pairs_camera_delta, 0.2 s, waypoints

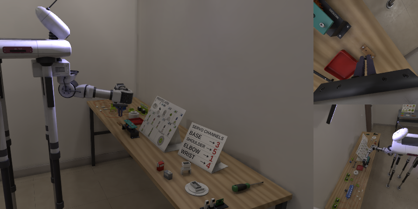R -294 83 2143, -3 96 27, -100 -4 6, 8. Base. Camera 741, 3 -96 -27

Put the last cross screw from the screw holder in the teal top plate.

position x=+0 y=-5 z=-1 rotation rx=-0.1 ry=+0.0 rz=+0.1 grip=-8 | base forward=+0 left=+0 turn_left=+0.0
